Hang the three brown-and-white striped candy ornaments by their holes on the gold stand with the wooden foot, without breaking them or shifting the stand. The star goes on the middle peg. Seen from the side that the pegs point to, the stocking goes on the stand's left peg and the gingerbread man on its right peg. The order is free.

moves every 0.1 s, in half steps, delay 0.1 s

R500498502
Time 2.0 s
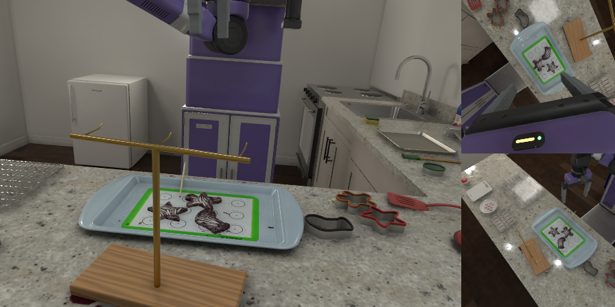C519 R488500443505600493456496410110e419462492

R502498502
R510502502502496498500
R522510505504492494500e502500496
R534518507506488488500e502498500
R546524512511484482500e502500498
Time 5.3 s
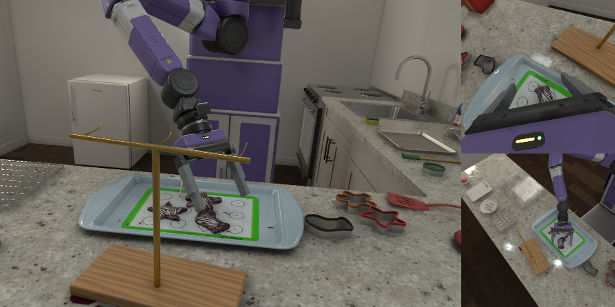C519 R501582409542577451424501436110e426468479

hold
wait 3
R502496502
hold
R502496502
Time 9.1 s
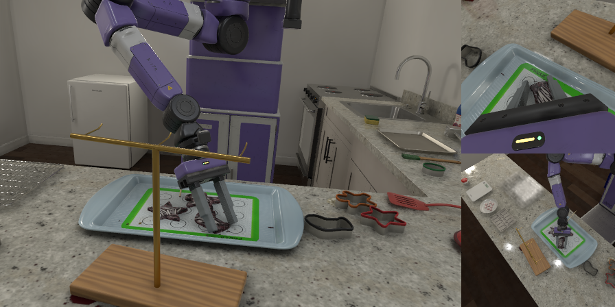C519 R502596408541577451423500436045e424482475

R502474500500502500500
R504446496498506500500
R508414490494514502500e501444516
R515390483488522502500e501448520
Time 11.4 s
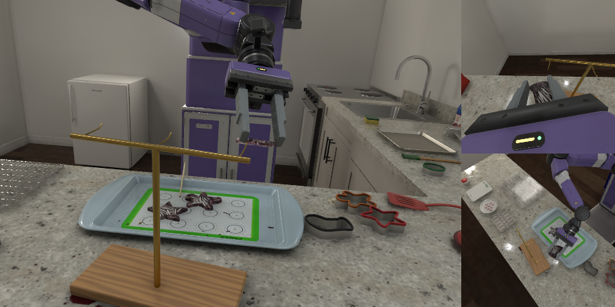C519 R514536374503553415401488489045e438472465

R498490492464500509500
R498488492454500510500
R498486492450500512500
R500486494450500512500
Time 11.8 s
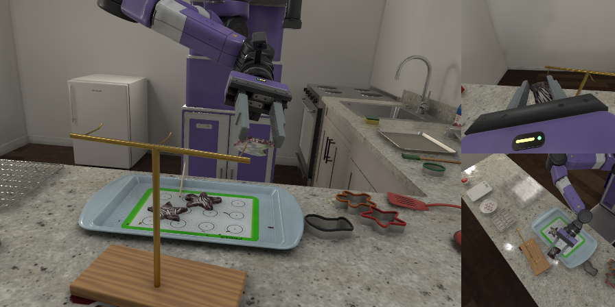C519 R513534372501530405403479493045e438482462

R500486496450500512500
R500486496452498512500
R498492492462498509500
R497498486474500507500
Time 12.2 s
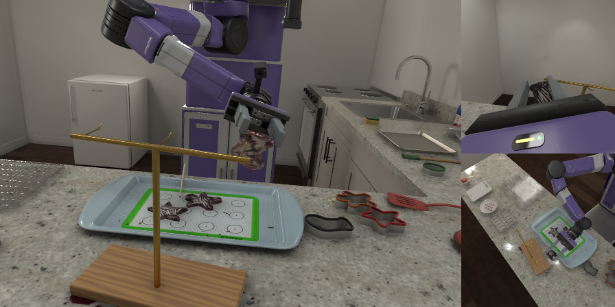C519 R513532370500494400405469502045e441495459

R497502484486500503500
R495504486
R496502492
hold
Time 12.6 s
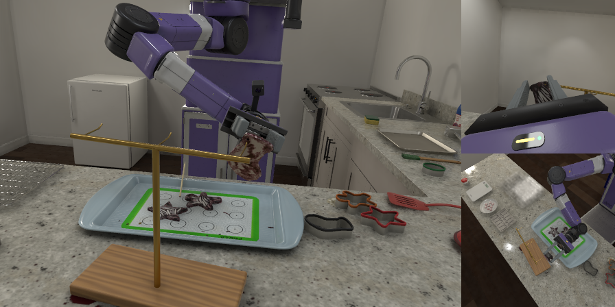C519 R512533367501481402406467506045e443501457

hold
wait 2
R500498500
R500498498
R500500496
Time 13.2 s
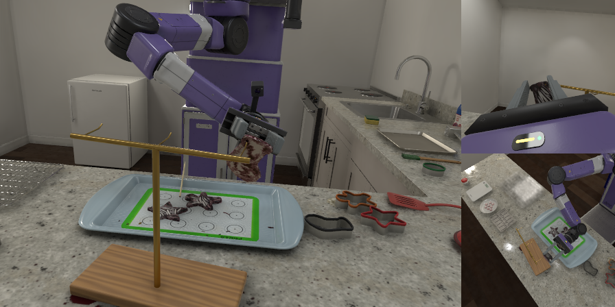C519 R512533366501482402406467505045e443501457

R500500496
R500500498
R498498498
hold
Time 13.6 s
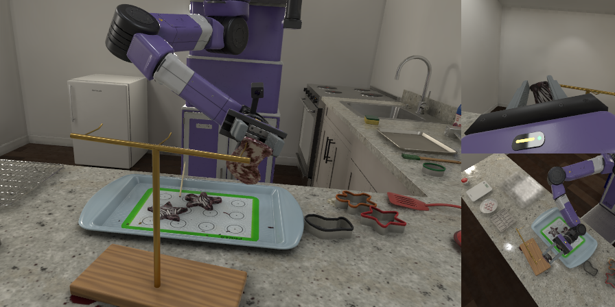C519 R512534365501482402406467506045e443501457

hold
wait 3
R500498500
R500500496
R498500496
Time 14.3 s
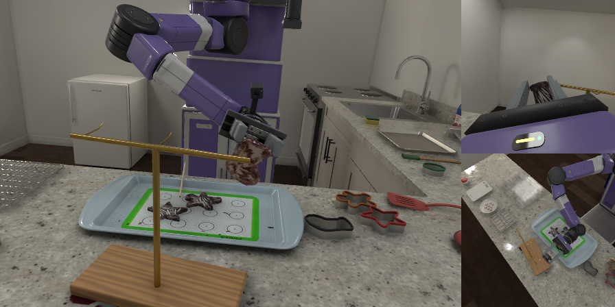C519 R512534364501482402406467505045e443501457

R498500496
R498500496
hold
R500498500
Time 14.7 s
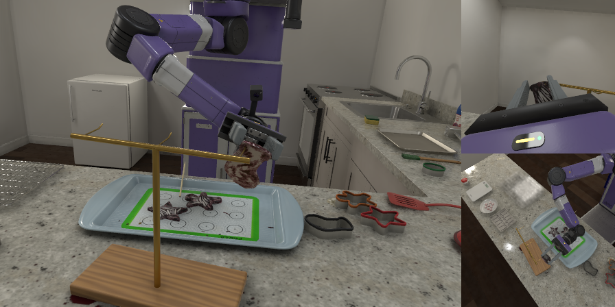C519 R511535363501482402406467505045e443502457

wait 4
R500496502500500502514
hold
hold
hold
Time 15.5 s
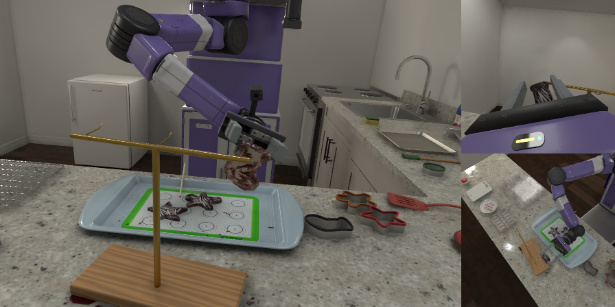C519 R511534363501482402406466506059e443502457

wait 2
R505490522
R506484546502502498511e490488506
R493496572514506491500e479486513
R477516589529510481510
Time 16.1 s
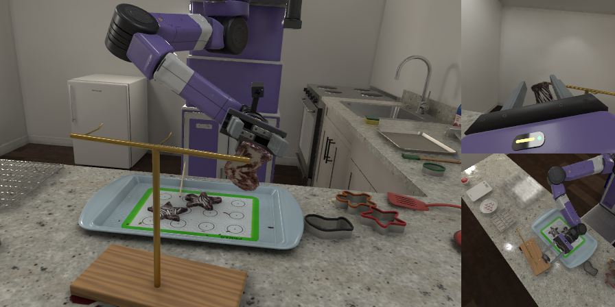C519 R512533368500483402406466506062e442501458

R458536596541514474500
R444552594549520470500
R434562592549522470500
R433566590545522472500
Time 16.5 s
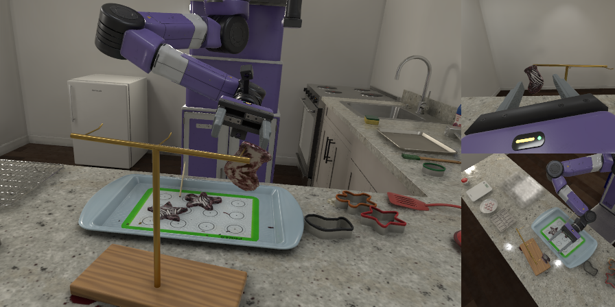C519 R504541388490512401402482508072e432501465

R431570585543524474500
R431574583543526476500
R431578581543530478500
R433580578543532478500
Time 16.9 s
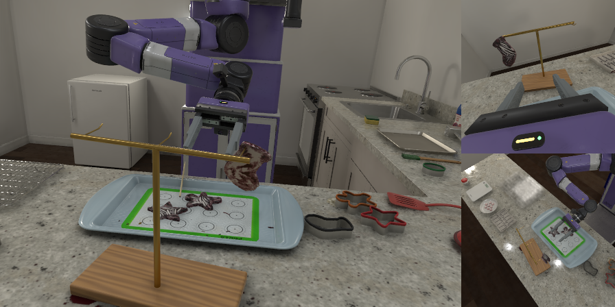C519 R489556406479546414402497521072e421507478

R437586574543534478500
R441586566543536480500
R456580552537532483500
R473570535526524489500
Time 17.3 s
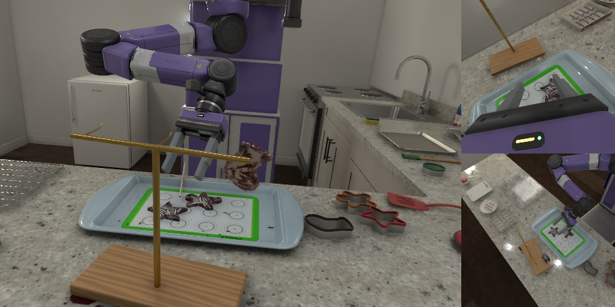C519 R475575422471574439411502545072e414515489

R485550521516514495500
R492530512508506498500
R496514504
hold
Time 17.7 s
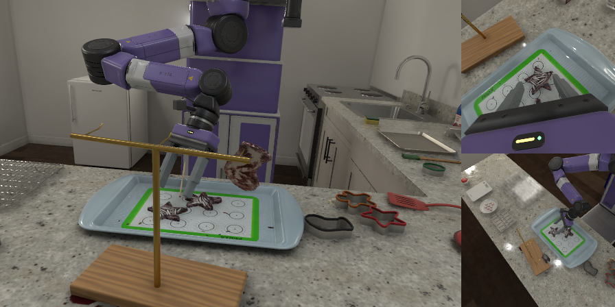C519 R471586427469583453417500555072e414521492

hold
hold
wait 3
R498510496
R494524490
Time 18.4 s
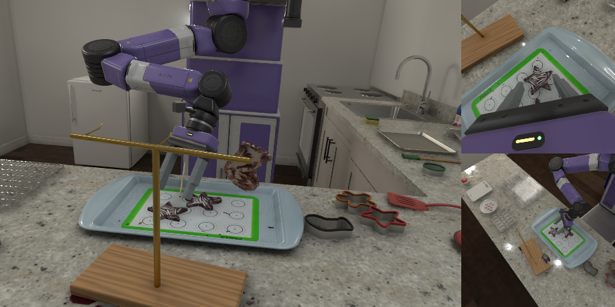C519 R471587427469583454417500555072e414521492

R494532490
R496530494500502500500
R498524496
R500516500
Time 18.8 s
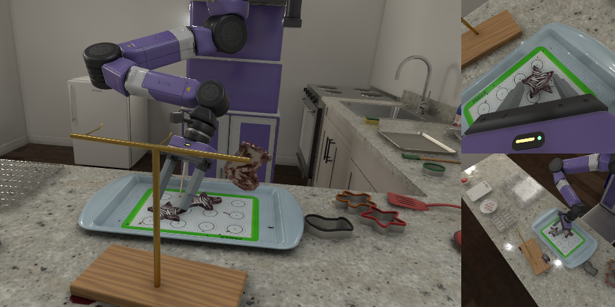C519 R470594425468583454417499556072e415524492

R500508502
hold
hold
R500496500500500500473
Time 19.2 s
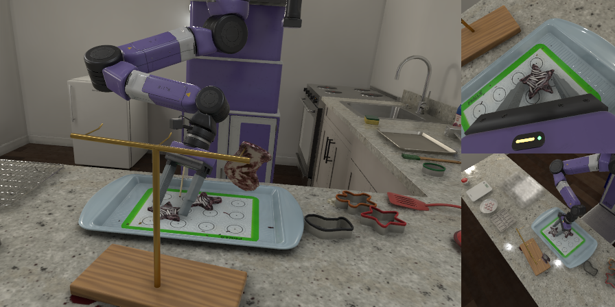C519 R470596425468583454417500556072e415525492

hold
hold
R502498502
hold
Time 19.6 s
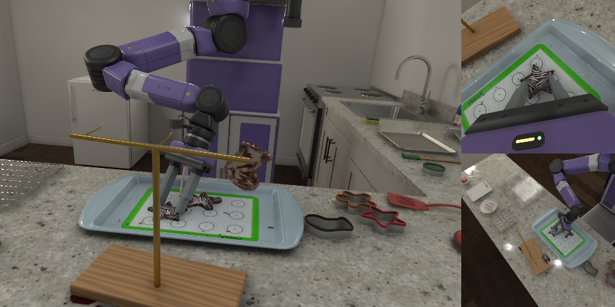C519 R469596425468583454417500556051e415525492

R502500502500500498493
R500498502500500498504
hold
R500498500
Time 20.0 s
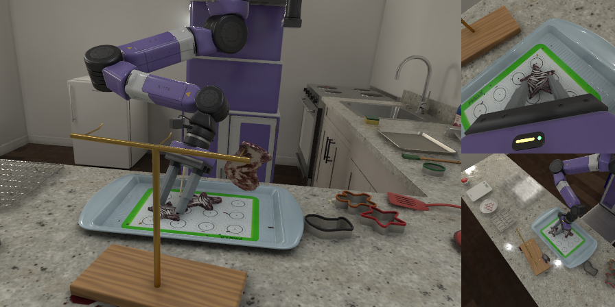C519 R470596425469583454417500556050e415525493

hold
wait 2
R502478500498504498500
R502454498494510492500
R500438492487524479500
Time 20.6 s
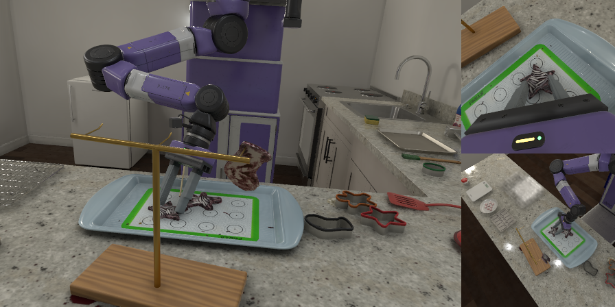C519 R470595425469583454418501557050e415525492

R500434488479540467500
R501436486475548461500
R503438482476550459500
R503438478476550457500
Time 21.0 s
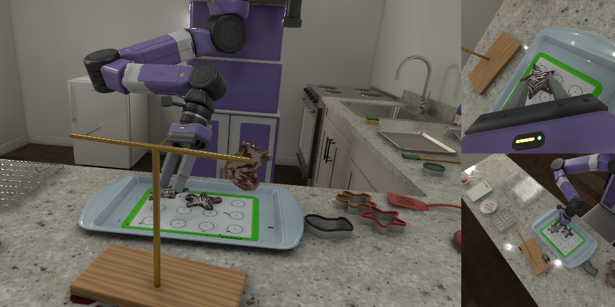C519 R470581423475583450439526575050e413529498

R501438478478550457500
R501436476480550457500
R503436472480550455500
R501436468482550453500e517524487
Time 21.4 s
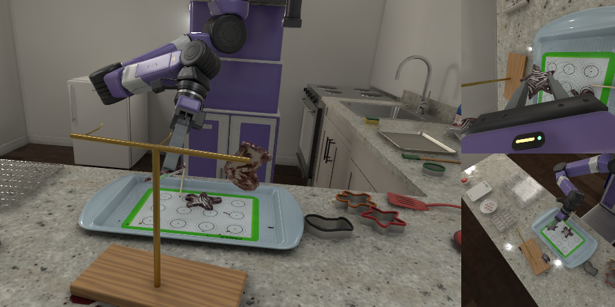C519 R470568418482581445483552583050e416538501

R499434466482548453500e503494482
R501434466484548453500e503490478
R501434464486548451500e503486478
R501436462488548450500e503484478
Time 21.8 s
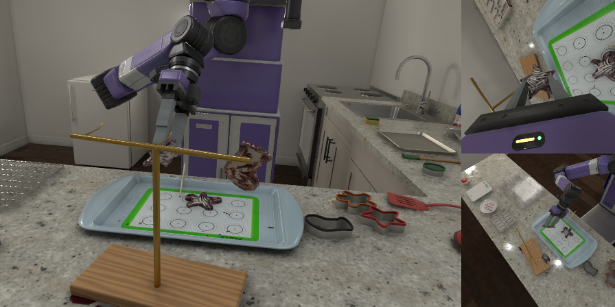C519 R470554410489579440534560573050e418539497

R501436462488546450500e511492474
R502436460488546450500
R500440460490546450500
R498442460492546448500
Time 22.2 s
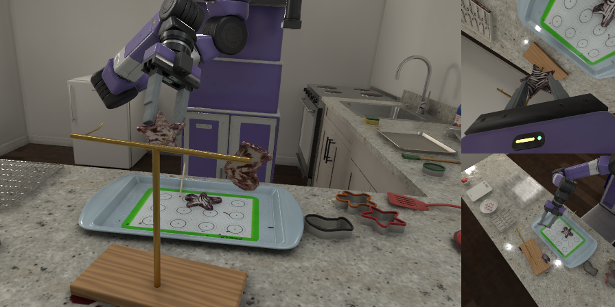C519 R470542403496577436572546552050e421538491

R498444460494546446500
R498448458494544446500
R500452458496544448500e523496469
R498454460498544446500
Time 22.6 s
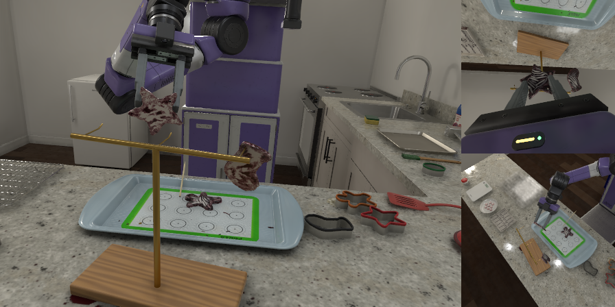C519 R469529392505573432598508516050e427539484

R498456460498542446500
R498464460498540446500
R497468462500540446500
R495474464502534454500
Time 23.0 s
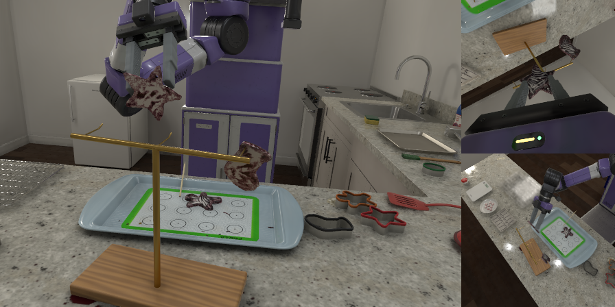C519 R469520383512570429593467484050e433539477

R495478466501526464500
R495482472501518474500e508494488
R497486478501512484500
R498492488498506492500
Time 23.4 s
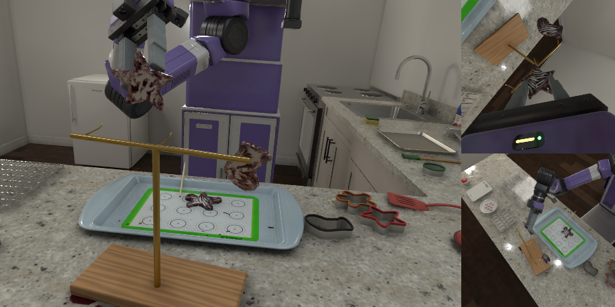C519 R468516375518567427575443466050e437538473

hold
hold
hold
hold
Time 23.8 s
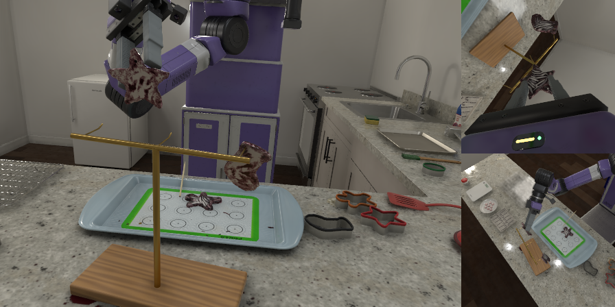C519 R467515374518565427572440464050e437538472

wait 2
R510512506504500500500
R522532513508500498500
R533550519512500496500
R539562524514500497500
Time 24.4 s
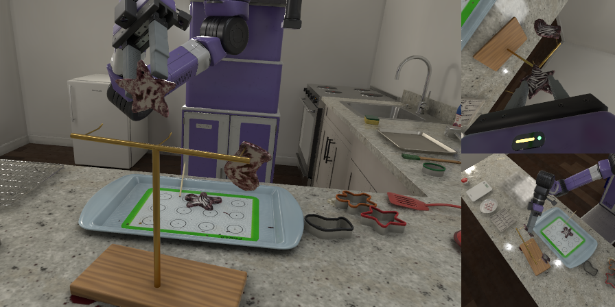C519 R470520375519568429571441462050e438540473

R541566524516500497500
R537562521514500497500e516528507
R528550511512500498500e510518506
R516536499508500498500
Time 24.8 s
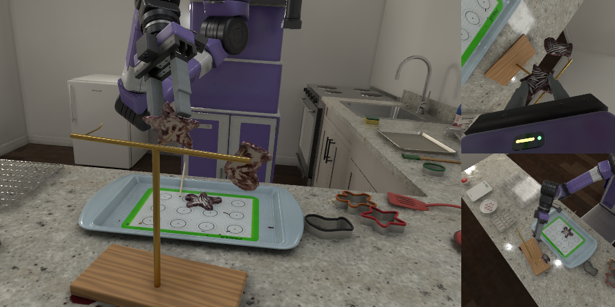C519 R478533379520574436570443456050e443547474

R506522490
R498510488
R498500492
hold
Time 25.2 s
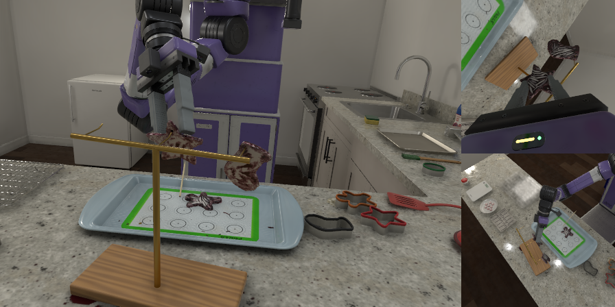C519 R480539377521576439569445454050e444548474

hold
hold
R500498502
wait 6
R500498500
R498498498
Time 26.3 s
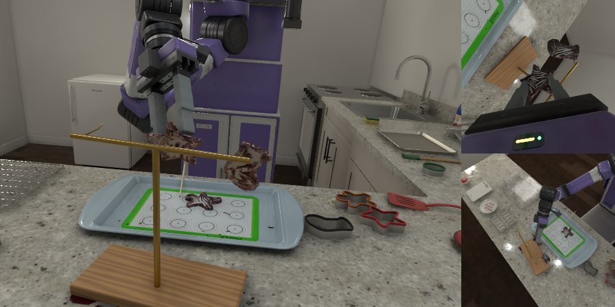C519 R480539377521576439569444454050e444548474

R498498496
R500498496
R500500498
R498500498
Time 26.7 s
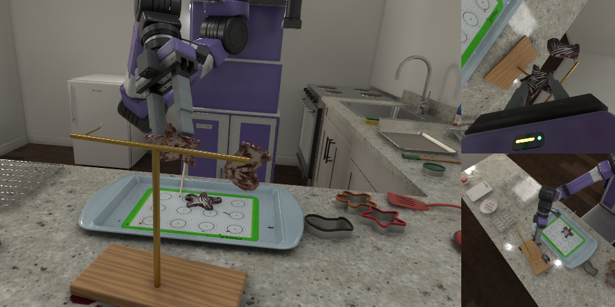C519 R479540376521576439569444454050e444548474

hold
hold
R500496500
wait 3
R500498500
R498498496
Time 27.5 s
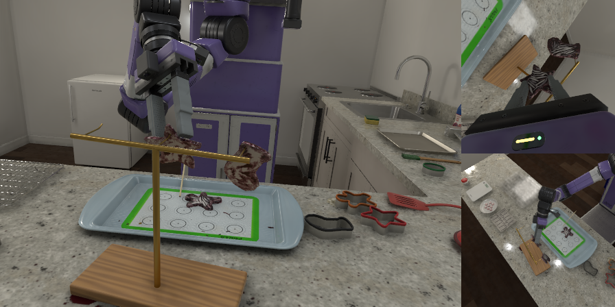C519 R479540376521576439569445454050e444548474

R498500494
R498500496
R498498498
R498498498
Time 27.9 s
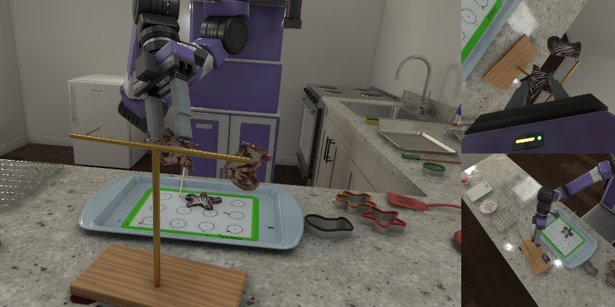C519 R479541375521576439569445454050e445548473

hold
hold
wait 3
R500496500500502500514
hold
